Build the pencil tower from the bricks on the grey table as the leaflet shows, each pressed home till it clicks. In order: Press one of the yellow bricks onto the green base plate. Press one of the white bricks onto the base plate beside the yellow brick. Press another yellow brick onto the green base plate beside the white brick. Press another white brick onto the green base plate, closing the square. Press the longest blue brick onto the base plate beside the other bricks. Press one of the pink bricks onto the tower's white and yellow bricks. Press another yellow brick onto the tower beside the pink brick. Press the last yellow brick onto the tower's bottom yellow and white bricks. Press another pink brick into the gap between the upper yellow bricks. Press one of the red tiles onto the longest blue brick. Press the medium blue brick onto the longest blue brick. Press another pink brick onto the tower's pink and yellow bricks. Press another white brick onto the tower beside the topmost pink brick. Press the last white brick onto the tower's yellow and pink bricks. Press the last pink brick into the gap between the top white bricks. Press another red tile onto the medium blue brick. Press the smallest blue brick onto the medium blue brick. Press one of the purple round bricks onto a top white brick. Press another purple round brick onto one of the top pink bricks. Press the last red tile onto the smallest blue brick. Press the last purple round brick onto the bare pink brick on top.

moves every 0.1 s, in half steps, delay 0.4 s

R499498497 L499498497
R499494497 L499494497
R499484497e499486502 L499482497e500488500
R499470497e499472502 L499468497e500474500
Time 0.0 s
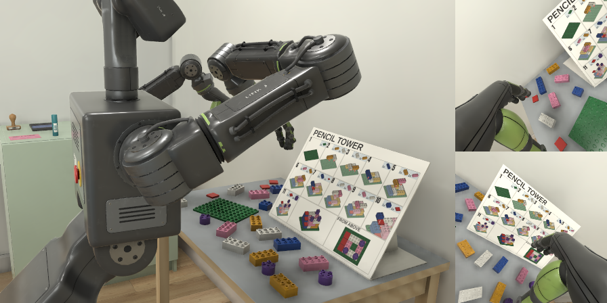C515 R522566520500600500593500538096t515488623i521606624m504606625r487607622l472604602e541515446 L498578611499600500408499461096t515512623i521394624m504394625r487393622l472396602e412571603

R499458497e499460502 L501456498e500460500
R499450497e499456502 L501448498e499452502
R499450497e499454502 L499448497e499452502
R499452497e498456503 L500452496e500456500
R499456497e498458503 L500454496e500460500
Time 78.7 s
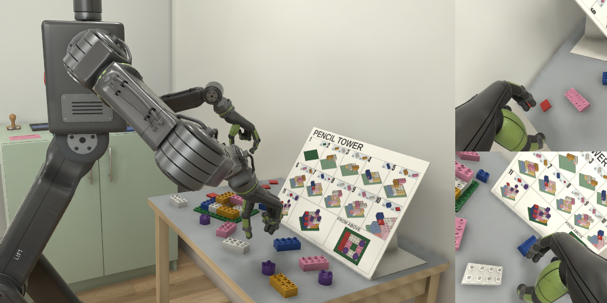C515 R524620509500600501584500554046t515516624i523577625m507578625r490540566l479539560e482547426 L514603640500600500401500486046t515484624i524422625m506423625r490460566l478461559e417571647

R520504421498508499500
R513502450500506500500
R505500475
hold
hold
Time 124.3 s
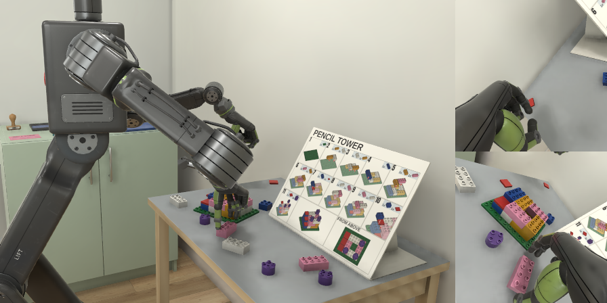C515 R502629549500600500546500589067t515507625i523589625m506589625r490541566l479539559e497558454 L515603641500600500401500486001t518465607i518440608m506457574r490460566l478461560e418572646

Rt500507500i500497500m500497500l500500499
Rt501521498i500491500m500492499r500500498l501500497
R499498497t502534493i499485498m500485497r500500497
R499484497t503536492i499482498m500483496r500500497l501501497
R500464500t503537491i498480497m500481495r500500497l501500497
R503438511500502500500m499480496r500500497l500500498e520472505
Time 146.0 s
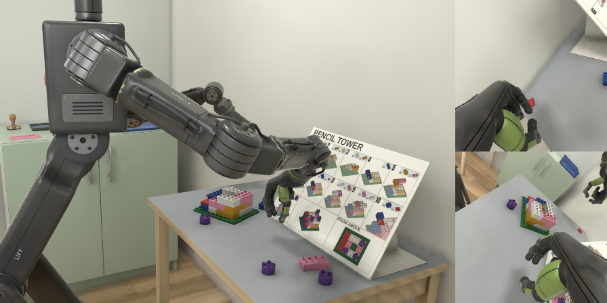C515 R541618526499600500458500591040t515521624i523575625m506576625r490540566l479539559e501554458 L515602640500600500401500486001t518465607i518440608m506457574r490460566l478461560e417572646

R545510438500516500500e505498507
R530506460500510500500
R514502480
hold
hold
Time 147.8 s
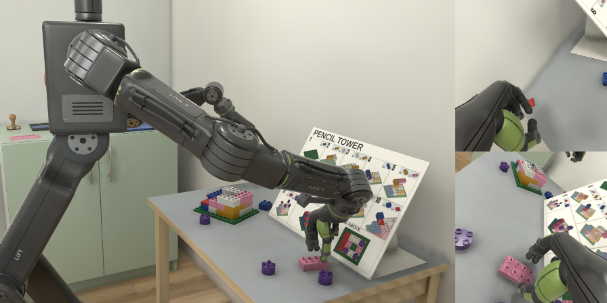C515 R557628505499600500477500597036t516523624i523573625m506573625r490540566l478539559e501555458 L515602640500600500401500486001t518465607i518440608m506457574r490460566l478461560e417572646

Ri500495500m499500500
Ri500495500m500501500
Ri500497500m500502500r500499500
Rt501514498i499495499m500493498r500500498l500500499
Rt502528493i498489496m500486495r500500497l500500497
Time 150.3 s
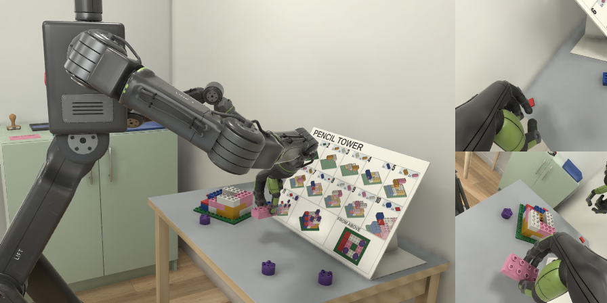C515 R525614551500600500445500583025t515524624i524564625m506565625r490542556l478541551e505554471 L515602640500600500401500486001t518465607i518440608m506457574r490460566l478461560e417572646

R432478595500478500500e492488599
R446492570501482498500e488494578
R462510547503488499500
R481524521502494501500
R493532505
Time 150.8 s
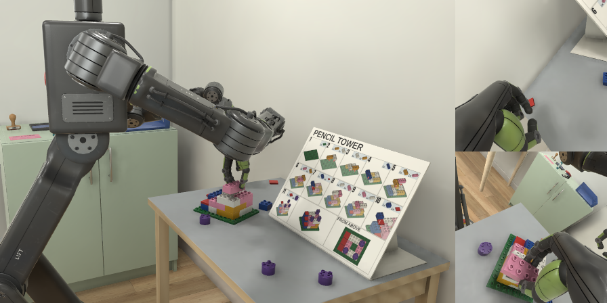C515 R505607580499600499428500569025t515524624i524564625m506565625r490542556l478541551e505552497 L515603641500600500401500486001t518465607i518440608m506457574r490460566l478461560e417572646

R499522497
R499506497501500498500
hold
hold
hold
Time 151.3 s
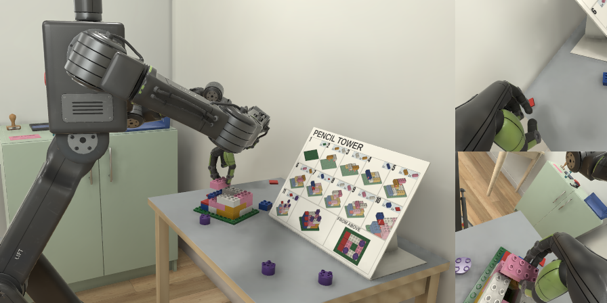C515 R498613589499600499422500563025t515524624i524564625m506565625r490543556l478541551e501555505 L515603640500600500401500486001t518465607i518440608m506457574r490460566l478461560e418572646

hold
R499496497
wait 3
R494500499501504498500
R488504500501508498500
R489510499501506498500
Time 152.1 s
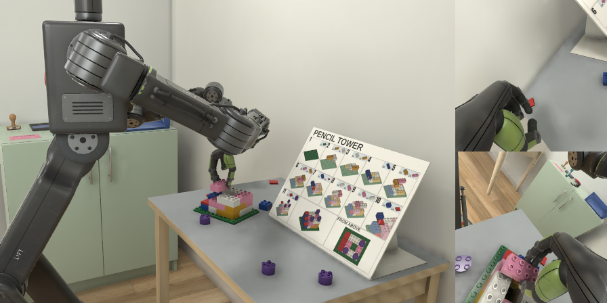C515 R498613589500600500422500563025t515524624i524564625m506565625r490543556l478541551e502555505 L515603641500600500401500486001t518465607i518440608m506457574r490460566l478461560e418572646

R495514497
R499516497
R501518498
R501516498
R501510498
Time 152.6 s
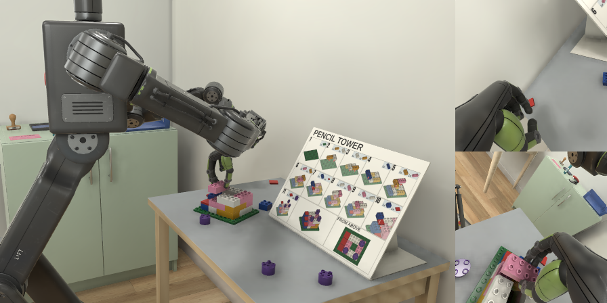C515 R497615589501600500425501566025t515524624i524564625m506565625r490543556l478541551e501556503 L515602641500600500401500486001t518465607i518440608m506457574r490460566l478461560e418572646

hold
hold
R499498497
hold
hold
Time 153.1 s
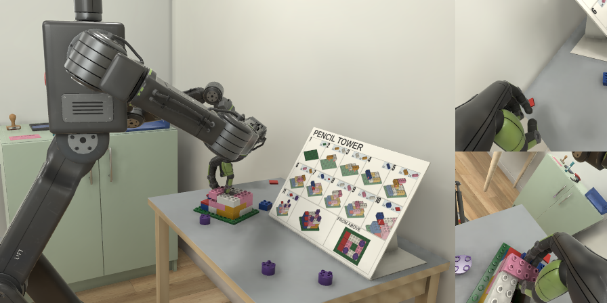C515 R497619589501600500425500566025t515524624i524564625m506565625r490543556l478541551e500558504 L515603641500600500401500486001t518465607i518440608m506457574r490460566l478461560e418572646

hold
R499502497
R499508497
R499518495501500498500
R498524492503500495500
R499534490504500493500t505535486
R498542487503500495500t504535487i497483494
R499538486500500496500
R501536487
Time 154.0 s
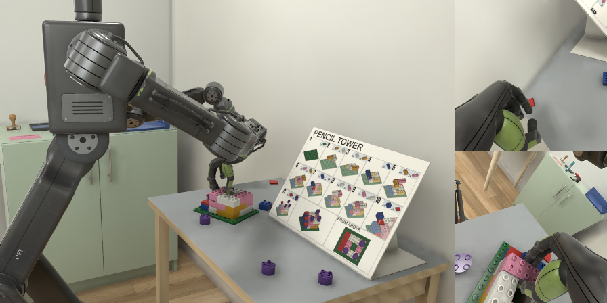C515 R497620589502600502425501566025t515524624i524563625m506564625r490543556l478541551e499559504 L514602640500600500401500486001t518465607i518440608m506457574r490460566l478461560e418572646

hold
hold
R502518492495498504500t502519496i499492498m500492498
R499504497494496506500t500501500i500499500m500499500
R499502497t500498500i500502500m500502500e501494510
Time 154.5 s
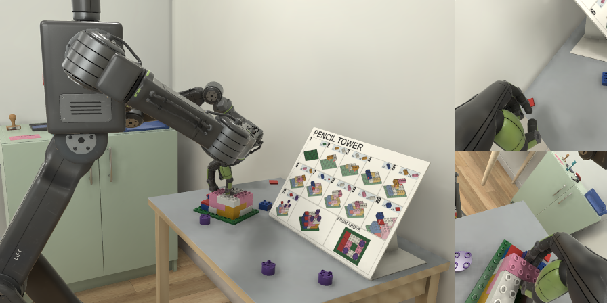C515 R497621589506600504425501566025t515523624i524563625m506564624r490543556l478541551e499560502 L514602640500600500401500486001t518465607i518440608m506457574r490460566l478461560e418572646

R499500497t499496500i500504500m500504500
R499498495t499493500i500511500m500510500r500499502l500499501
R498492496t500494500i500512500m500510500r500497503l501497503
R498478496t500499500i500507500m500507501r500498506l501498505
R503464495500502500500r500499504 L497500498
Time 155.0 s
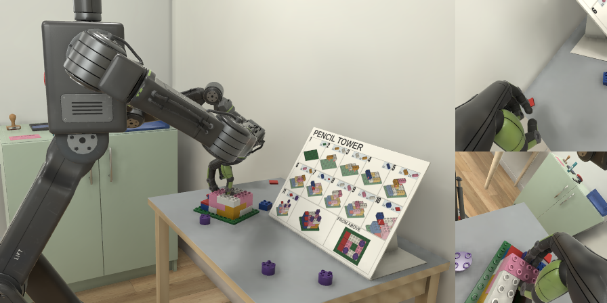C515 R497621589503600502424501565029t515520624i524565625m506565624r490543556l478541551e500559504 L515603641500600500401500486001t518465607i518440608m506457574r490460566l478461560e418572646

R526456478499518502500t500503500r500500503 L489508491500494500500
R551452455499536502500r500500502l500500502 L479520481500484500500t500507500i499493500
R573458436501550503500r500500502 L463540468500474500500t499515500i498484499
R586466427501558503500r500500502l500500502 L449558457500464500500t499513499
R589472424499562502500r500500502e515478409 L439570449500456500500t499510500
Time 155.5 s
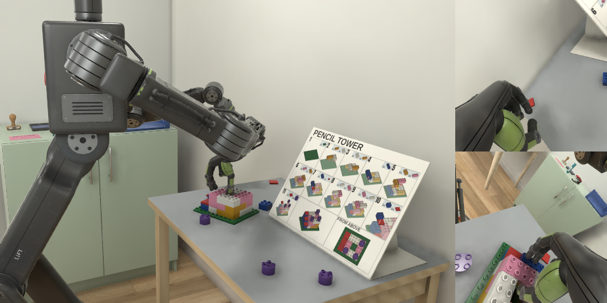C515 R499615588503600501427501569044t515517624i524576625m506576625r490540562l479539556e502556500 L514603640500600500401500484001t518465607i518440608m506457574r490460566l478461560e417572646

R587472428499562502500r500500502l501500502 L434576446502452501500
R581474431501558503500 L436572450502454501500
R573476436501552503500l500500501 L444564457500460500500
R556482451499538502500 L457548466500470500500
R536488470500524500500 L472532477500480500500
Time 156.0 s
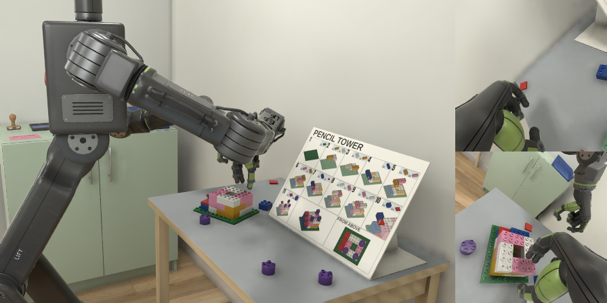C515 R522606569501600500472501596043t515518624i524576625m506576625r490540565l479539559e507551476 L500619629500600500412500452025t517481607i516424607m506457574r490460566l478461560e405584633

R517494487500512500500 L487514490e495504488
L495504497e502498501
L497498501502500501500e503498502
hold
hold
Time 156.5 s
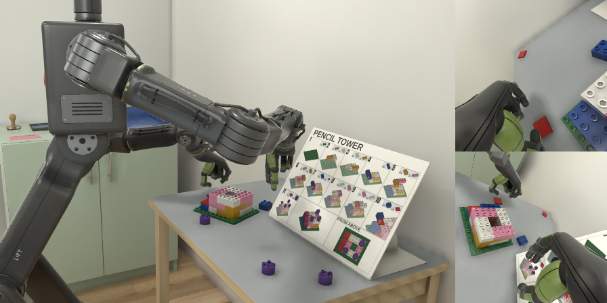C515 R535602558500600500503500600043t515518624i524576625m506576625r490540566l478539560e506549465 L491631621500600500427500432026t517482607i516424607m506457574r490460566l478461560e397590621

hold
hold
R497498501 L500498500
hold
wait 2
L492510498
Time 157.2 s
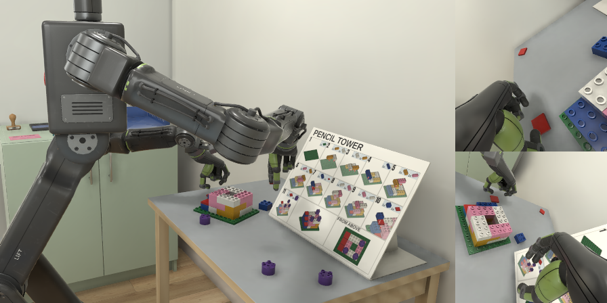C515 R535602558500600500503500600043t515518624i524576625m506576625r490540566l478539560e506549466 L490631621500600500427500432026t517482607i516424607m506457574r490460566l478461560e397589621

L488524498499500502500
L489532499
L496530500500500500500
L498524499
L498516499
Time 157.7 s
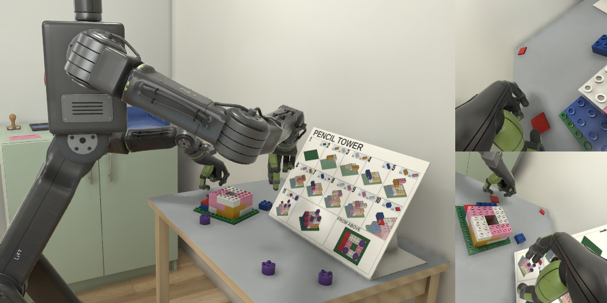C515 R535602558500600500503500600043t515518624i524576625m506576625r490540566l478539560e506549466 L489634621499600500427499432026t517482607i516424607m506457574r490460566l478461560e396589620

L499508497
hold
L498500499
hold
Li500501501
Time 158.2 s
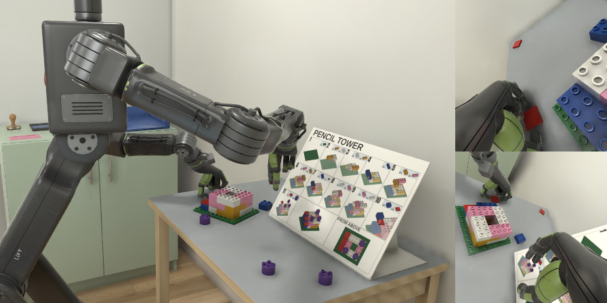C515 R535602558500600500503500600043t515518624i524576625m506576625r490540566l478539560e506549466 L489639621499600500427499432026t516481607i516424607m506457574r490460566l478461560e395590619

L498496499
L498492499t501495500i501505501
hold
Li500505500
L498496499i500505500
Li501505500
Lt500498500i501505500
Lt500497500i501505500
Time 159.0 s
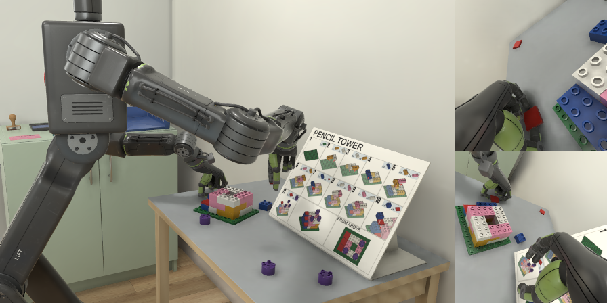C515 R535602558500600500503500600043t515518624i524576625m506576625r490540566l478539560e506549466 L489639621499600500427499432019t517477607i517429608m506457574r490460566l478461560e395590619

Lt500500499i500501499
Lt500496498i500504497m500500498r500500498l501499499
Lt500493497i501507496m500500497r500500497l501499497
Lt500492498i501508497m500500497r500500497
Lt500493497m500500497r500500497l501500497
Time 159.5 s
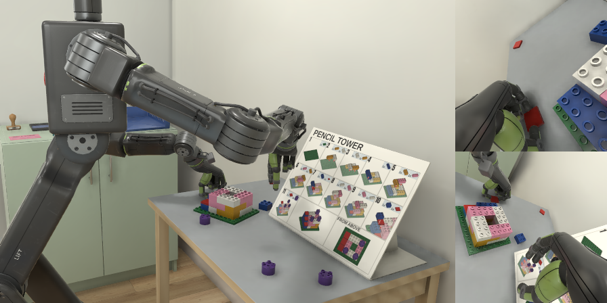C515 R535602558500600500503500600043t515518624i524576625m506576625r490540566l478539560e506549466 L489638621499600500427499432016t517476607i518434609m506457574r490460566l478461560e395590619

Lm500500497r500500497
Lm500500497r500500497l500500498
hold
L498496499m500500497r500500497l500500498
L498484499
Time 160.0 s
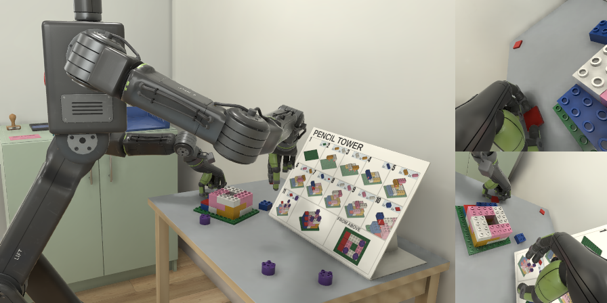C515 R535602558500600500503500600043t515518624i524576625m506576625r490540566l478539560e506549466 L489638621499600500427499432015t517475607i517433608m506457570r490460562l479461556e395590619

L498468499i502509496m500500497r500499497l500499498
L499444493500498500500
L500426479500496500500m500499498l500499498e520502502
L506434446500492500500m500499498r500499499l500499499e533514478
L507454414500488500500
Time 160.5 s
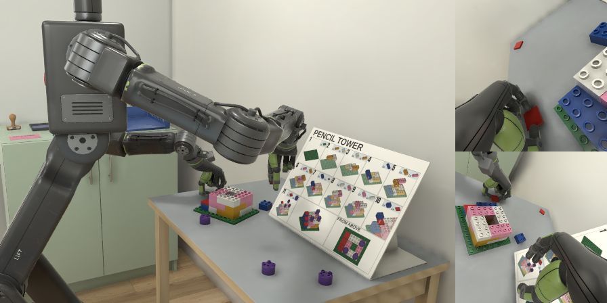C515 R535602558500600500503500600043t515518624i524576625m506576625r490540566l478539560e506549466 L489635621499600500427499432015t517475607i517433608m506457566r490460558l479460553e396590620

L509470404500484500500
L509480411500486500500m500499499r499499499
L505488434500490500500
L503494458500492500500
R497498501 L500498479
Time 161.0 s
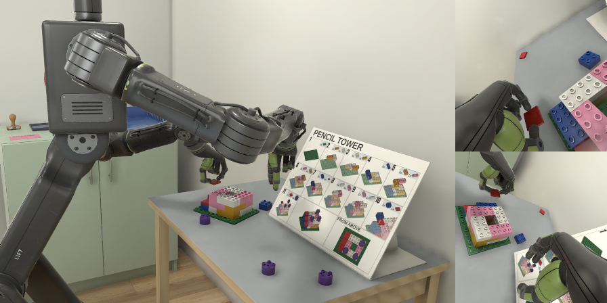C515 R535602558500600500503500600043t515518624i524576625m506576625r490540566l478539560e506549466 L491621603500600500434500425016t517475607i518433608m506455563r490458556l478459551e404594610

hold
hold
hold
hold
hold
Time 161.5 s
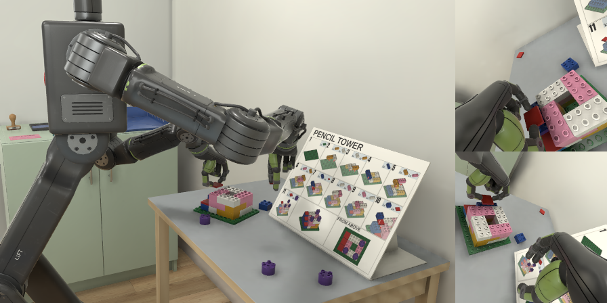C515 R535602558500600500503500600043t515518624i524576625m506576625r490540566l478539560e506549466 L492620595499600500438500422016t517475607i518433608m506455562r490458556l478459551e408596601

hold
L497498501
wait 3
L495506501500498500500
L494514503501496503500
L495518501501496503500
L498518499
L499516497
L501510498
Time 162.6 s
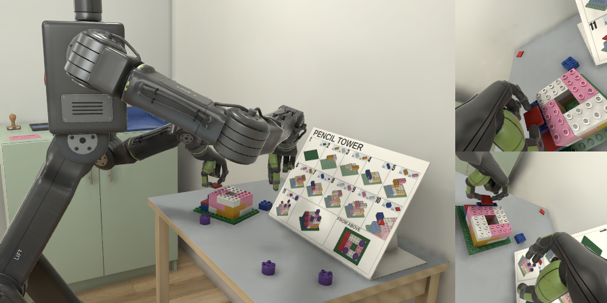C515 R535602558500600500503500600043t515518624i524576625m506576625r490540566l478539560e506549466 L491622596498600500439499421016t517475607i518433608m506455562r490458556l478459551e407596601

hold
hold
L498498499
hold
hold
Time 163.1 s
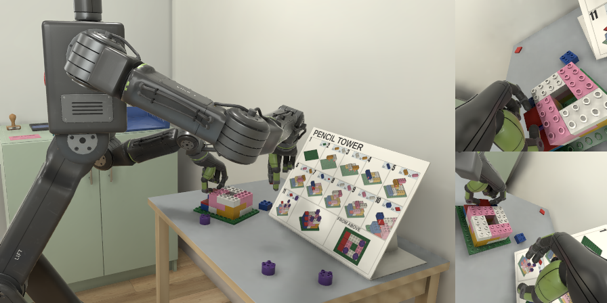C515 R535602558500600500503500600043t515518624i524576625m506576625r490540566l478539560e506549466 L491625595498600500439499421016t517475607i518433608m506455562r490458556l478459551e407596601

L498500499
Le503500506
L498502499
hold
L498502499
